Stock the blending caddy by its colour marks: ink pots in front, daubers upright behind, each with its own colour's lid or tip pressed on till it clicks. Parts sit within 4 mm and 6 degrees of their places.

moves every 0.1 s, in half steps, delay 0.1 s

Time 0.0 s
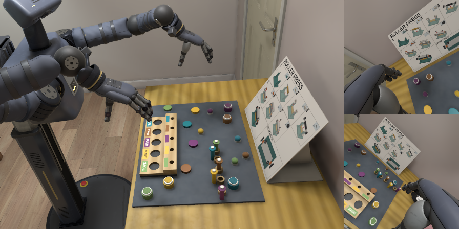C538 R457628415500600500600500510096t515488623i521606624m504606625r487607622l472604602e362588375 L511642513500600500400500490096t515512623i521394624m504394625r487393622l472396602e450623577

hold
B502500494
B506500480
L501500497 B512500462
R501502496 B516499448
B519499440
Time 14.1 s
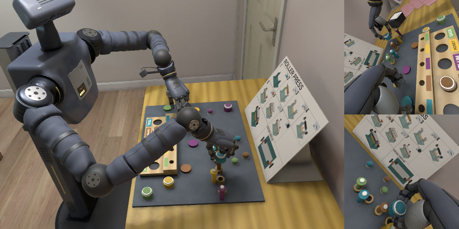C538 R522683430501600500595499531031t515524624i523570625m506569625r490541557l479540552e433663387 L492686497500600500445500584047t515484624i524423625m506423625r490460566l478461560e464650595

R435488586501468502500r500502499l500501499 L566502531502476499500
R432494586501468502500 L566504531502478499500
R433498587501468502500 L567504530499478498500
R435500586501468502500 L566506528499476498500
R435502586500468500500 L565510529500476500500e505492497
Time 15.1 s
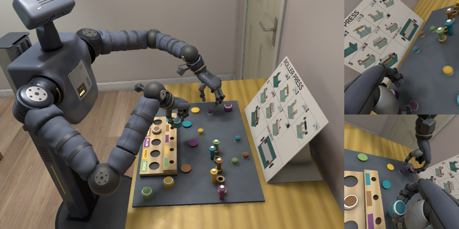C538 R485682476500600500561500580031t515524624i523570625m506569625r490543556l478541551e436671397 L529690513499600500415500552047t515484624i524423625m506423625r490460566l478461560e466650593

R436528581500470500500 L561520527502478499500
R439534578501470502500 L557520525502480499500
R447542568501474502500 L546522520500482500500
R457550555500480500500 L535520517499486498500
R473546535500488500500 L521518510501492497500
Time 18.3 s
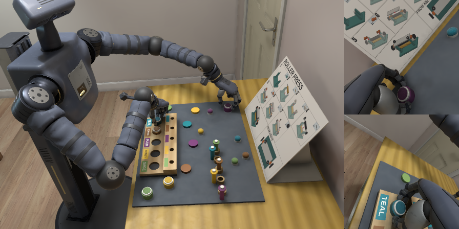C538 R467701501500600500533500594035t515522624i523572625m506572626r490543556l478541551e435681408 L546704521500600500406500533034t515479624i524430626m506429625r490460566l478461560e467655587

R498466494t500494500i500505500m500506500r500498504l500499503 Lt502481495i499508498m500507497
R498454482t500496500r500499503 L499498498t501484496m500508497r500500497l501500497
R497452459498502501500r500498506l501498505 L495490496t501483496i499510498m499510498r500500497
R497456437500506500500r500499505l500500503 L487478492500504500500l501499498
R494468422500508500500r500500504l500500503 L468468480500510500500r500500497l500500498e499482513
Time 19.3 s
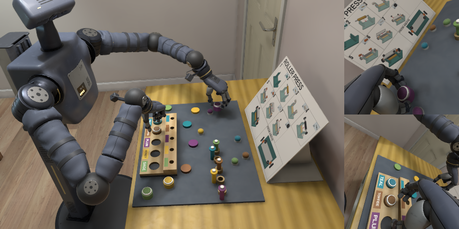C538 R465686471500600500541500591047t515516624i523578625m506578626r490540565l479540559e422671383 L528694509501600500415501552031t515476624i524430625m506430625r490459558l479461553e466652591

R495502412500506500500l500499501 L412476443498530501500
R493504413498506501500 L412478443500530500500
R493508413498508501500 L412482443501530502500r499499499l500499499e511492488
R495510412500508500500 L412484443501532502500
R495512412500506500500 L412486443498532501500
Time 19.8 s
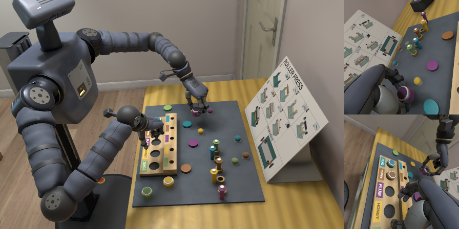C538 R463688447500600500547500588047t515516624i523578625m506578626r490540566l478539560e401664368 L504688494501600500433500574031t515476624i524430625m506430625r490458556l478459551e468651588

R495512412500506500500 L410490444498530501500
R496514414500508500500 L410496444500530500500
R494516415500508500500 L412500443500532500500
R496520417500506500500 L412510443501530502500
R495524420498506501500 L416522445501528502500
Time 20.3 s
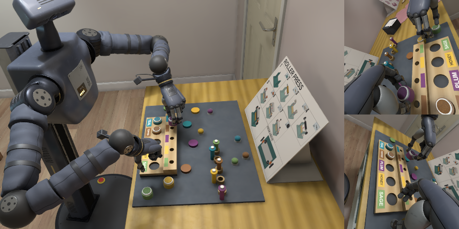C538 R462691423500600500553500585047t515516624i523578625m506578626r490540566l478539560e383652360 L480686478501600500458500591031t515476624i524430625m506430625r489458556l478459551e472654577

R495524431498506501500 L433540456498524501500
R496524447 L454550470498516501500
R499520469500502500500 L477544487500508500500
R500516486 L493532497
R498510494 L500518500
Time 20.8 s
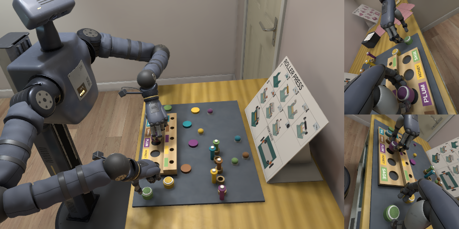C538 R461698408500600500556500583047t515516624i523578625m506578626r490540566l478539560e376646358 L466697469500600500473500596031t515476624i524430625m506430625r489458556l478459551e472661571

hold
hold
hold
R501500502
R499504503 L498502501499500498500
R498508501 L497504499t500482496m501509497r500499500l500499500
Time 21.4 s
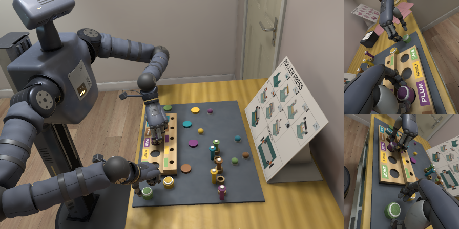C538 R461699408500600500556500583047t515516624i523578625m506578626r490540566l478539560e376646358 L466698469500600500473500596031t515476624i524430625m506430625r489458556l478459551e471661571

R498510501 L497504499499500498500
R500510500 L500504500e501496502
R500512500 L500506500
R500512500
R500510500 L500506500
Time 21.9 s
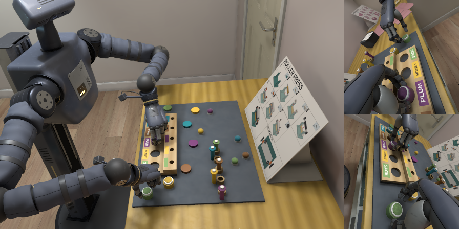C538 R461702408500600500556500583047t515516624i523578625m506578626r490540566l478539560e376647358 L466700469501600499473501596031t514476624i524431625m507430625r490457556l478458551e471661572

R500510500 L500506500
R500510500 L500506500
R500508500 L500508500
R500506500 L500508500
hold
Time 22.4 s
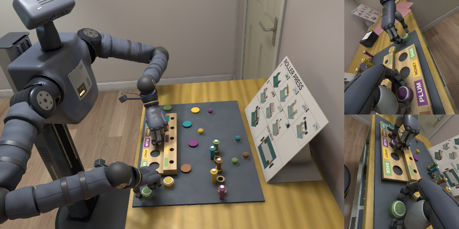C538 R461704408500600500556500583047t515516624i523578625m506578626r490540566l478539560e376648359 L466702469501600499473501596031t514476624i524431625m507430625r490457556l478458551e471662572

Lt502481495
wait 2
Rt500507500i500493500m500493500 Lt502489498i499505499m499506498
Rt500512500i500488500m500488500 L500500500t500498500i500501500m500501500
Rt500512500i500488500m500488500 Lt500501500i500499500m500499500
R500500500t500502499i500499499m500499499r500500499 L501498502t500502500i500497500m501497500
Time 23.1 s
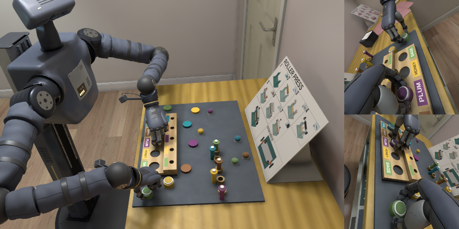C538 R461704408500600500556500583032t515522625i524570626m506570626r490540566l478539560e376648359 L466701469501600499473501596033t514478624i524430625m507429625r490457556l478458551e471662572

Rt501510498i499498499m500498498r500500498l501501498 L499488503t500503500i500496500m500496500
Rt502518495i499494498m500495497r500500497l501500497 L502476499t500503500
Rt502519495i499492498m500492497r500500497 L516458492500494500500t500503500r500501502l500501501
Rt502519495i499489498m500489497r500500497l501500497 L536446486500488500500t501502500r500502503l501502503
R500492500i499488497r500500497 L560448475500482500500i500499500r501503505l501502506
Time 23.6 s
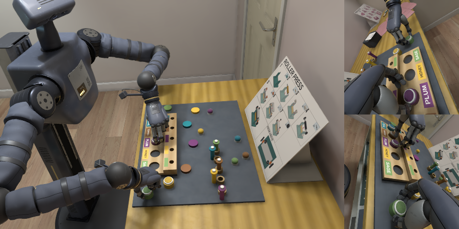C538 R461704408500600500556500583031t515525624i524571625m506571625r490540563l479539557e376648359 L470693467502600499469501595041t514481624i524426625m507425625r490458558l478459552e473658569

R501482504r500500497l500500498 L579458467500476500500r500501506l501501503
R502472518500496500500r500500497l500500498 L590468462501472502500i499499500l500500502
R506464534500492500500 L593478460500470500500r500500504l500500502e516476451
R510464556500486500500i498490498r500501497l500501498 L595486462500468500500r500500502
R514468572500480500500 L595492462500468500500r500500502
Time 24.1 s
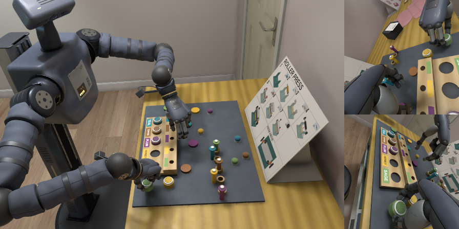C538 R462697415500600500551500586031t515524624i524570625m506570625r491540559l479540553e381652359 L494685457500600500445500583042t515482624i523425625m507425625r490460565l478460557e478652557

R513478582500478500500 L596498461500468500500r500500501l501500501
R513490582500478500500r499501499l500501499 L595504462499470498500
R511504572500482500500 L585510466499474498500l500500501
R509516554500486500500 L570518471499478498500
R504520531502492499500r500501499l500501499 L546522482499484498500l500501501
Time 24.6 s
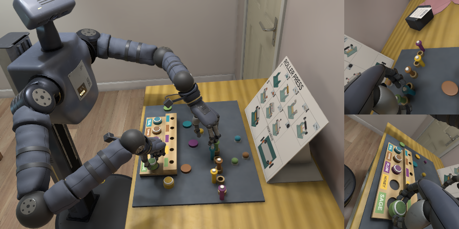C538 R465696435500600500535500594031t515524624i524570625m506570625r490542557l478541552e397664367 L518687448499600500425499566042t515482624i523425625m507425625r490460566l478460559e478650541

R502518513 L522520490499492498500
R499510503500500500500 L508512497
hold
L498502501
hold
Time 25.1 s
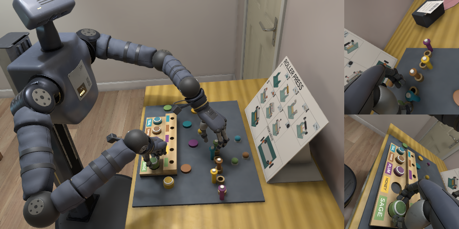C538 R465698436500600500533500594031t515524624i524570625m506570625r490542556l478542551e398666368 L520690446500600500423500564042t515482624i523425625m507425625r490460566l478461559e477651538

L500500500
hold
R501500502 L500500500t501498500m500501500
R501502502 L499504498t501491499i500503500m499504499r500500499l501500499
R501504502 L497508499t500498500i500501500m500501500r500500501l501500500e501496502
R499506503 L497510499t500491499i500505500m500505499r500500499l500500499
R498506501 L500510500t500502500i500502500m500501500r500500501l500500501
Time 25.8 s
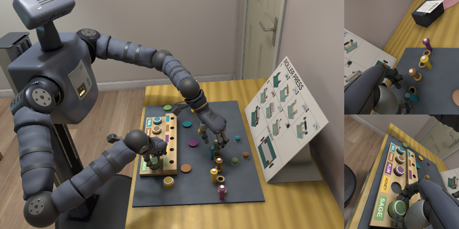C538 R466699437500600500533500594031t515524624i524570625m506570625r490542556l478542551e398666368 L520691446500600500423500564035t515477624i523427625m506427625r490460566l479461559e478650539

R500506500 L500512500t500494499i500503499m500503499r500500499l500499500
R500506500 L500510500t500504500i500499500m500499500r500500501l500500501
R500506500 L500510500t500503501m500499501
R500504500 L498512501
R500506500 L498510501
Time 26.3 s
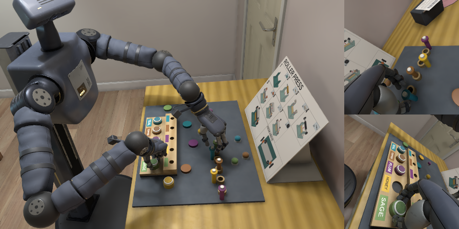C538 R466701437500600500533500594031t515524624i524570625m506570625r490542556l478542551e397667368 L520694446500600500423500564034t515477624i523428625m506429625r490460566l478461560e477652539

R498508501 L500508500
R498508501 L500506500
hold
hold
hold
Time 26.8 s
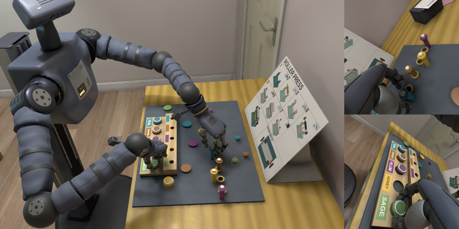C538 R466702437500600500533500594031t515524624i524570625m506570625r490542556l478542551e397667368 L520696446500600500423500564035t515478625i523428625m506428626r490460566l478461560e477653539

R500502500t501510498i499495499m500495499 Lt500490500i500508500m500509500
R500500500t500501500i500500501m500499500 Lt500487500i500511500m500513500
Rt500499500i500502500m500501500 Lt500487500i500512500m500513500
R500500500t500498500i500503500m500503500 Lt500500499i500505500m500501499
Rt500497500i500504500m500504500 Lt500493497i500501499m500503497r500500499
Rt500497500i500503500m500504500 Lt501484494i499503498m499506496r500500497l501499498
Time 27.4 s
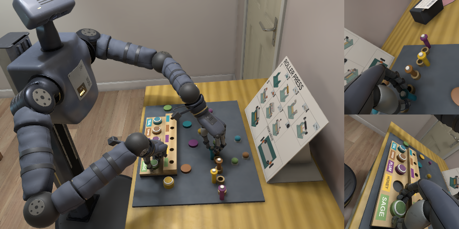C538 R466702437500600500533500594037t515521624i524573626m506573626r490542556l478542551e397667368 L520695446500600500423500564020t515472625i524437626m506437625r490460566l478461560e477653539

Rt500497500r500499502l500499501 Lt502479494i499506498m499509497
R500496500 L500498500i499508498r500500497l501500497
R500488500 L499488503r500500497l501500497
R503476501r500500503l500500503 L496474508t501484495i498509497m500510496r500500497
R518458498500506500500r500500504l501499503 L482460527r500500497l500500498
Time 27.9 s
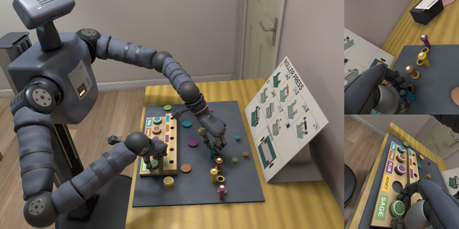C538 R466699437500600500533500594042t515519624i524575626m506576626r490541559l478541553e398666368 L520693447500600500423500564017t515468624i524436626m506437626r490460562l479460556e477652539

R538446496500514500500r500499503l501497504 L467454548t501487496i498507497m500509496r500500497l500500498
R564448496500522500500r500500502l501498503 L457456569t501486496i499508498l500500498
R587458493500528500500r500500502l501499503 L448464582t501483495i499509497m500510496r500499497l500499498
R599470490500532500500r500500502 L441474589t501481494l500499498e496492592
R600478489500534500500r500500502 L440480590t501480493i498510497m500510496
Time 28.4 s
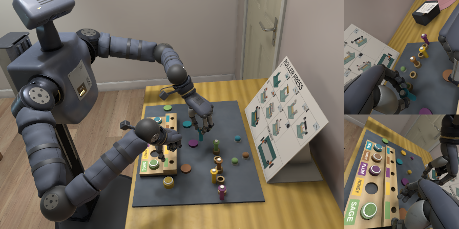C538 R485687435500600500553500585042t515518624i524575626m506576626r490541563l479538558e412665373 L507683465501600499423501563017t515469624i524437625m506437625r490459558l479460553e478650560

R602486488499536498500r500500502l500500501 L438486591r499499499l500499499
R602492488499536498500r500500502 L438492591l500499499
R603498490499536498500l500500501 L438498591
R603504490499536498500r500499501l500501501 L440502590i499510497r500498499
R592512490499532498500 L445510584
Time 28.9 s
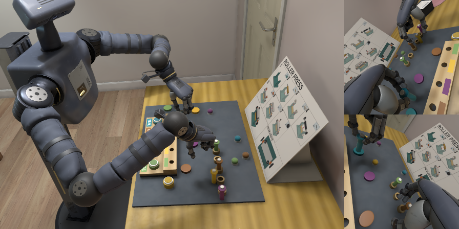C538 R513685432499600500578500563042t515518624i524575626m506576626r490541566l479539559e429664383 L491681490501600499423501564017t515469624i523436625m506437625r490458556l478458551e470651585

R575518491499526498500 L452518570
R549520491499516498500 L468520545
R524522493499508498500 L482518524
R509514496 L491512508
R502506499499502498500 L498504501
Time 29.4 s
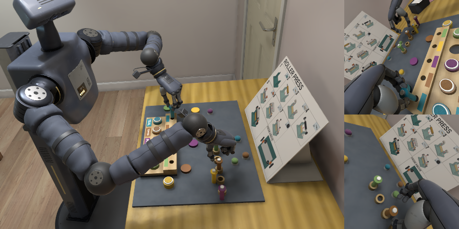C538 R525690430499600500586501551042t515518624i524575626m506576626r490540566l479539560e435664389 L483685501500600500423500564017t515469624i524436625m506437625r490457556l478458551e463652597

hold
hold
Rt500503500i500497500m500496500 L500500500
R497502499t500505499i499496499m500497499 L498502501499500498500
Rt500503500i500497500m500497500e497496495 L497506499496500498500
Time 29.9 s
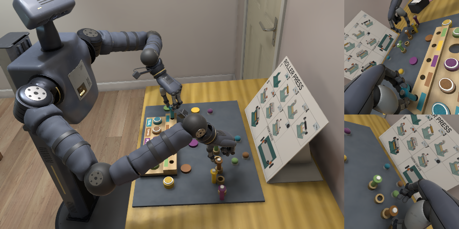C538 R525690430500600500586500551037t515521624i524573625m506573625r490540566l479539560e434664389 L483685501500600499423501564017t515469624i524436625m506437625r490457556l478458551e462652597

R498506501t500506499i500496499m500497499r500500499l500500499 L497508499496500498500
R498508501t500500501i500500501m500499500r499500500l500499500 L498510501
R498510501i500501500 L500510500
R500510500r500500501 L500510500
R500512500t500499500m500501500 L500508500
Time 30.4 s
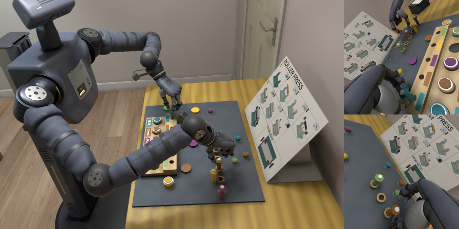C538 R524692430500600500586500551034t515522625i524572625m506571625r490540566l478539560e434664388 L483688501501600498423503564017t515469624i524436625m506437625r490457556l478458551e461654598

R500512500l501501500 L498508501
R500510500 L498508501
R500510500 L500510500
R500510500 L500510500
R500508500 L500510500
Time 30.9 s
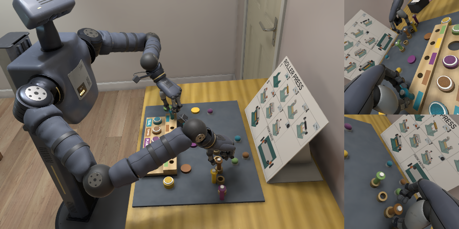C538 R525695430500600500586500551035t515522625i524572625m506572625r490540566l479539560e433665389 L483690501501600498423502564017t515469624i524436625m506437625r490457556l478458551e460655598

L500510500
L500512500
L500510500
L500506500
hold
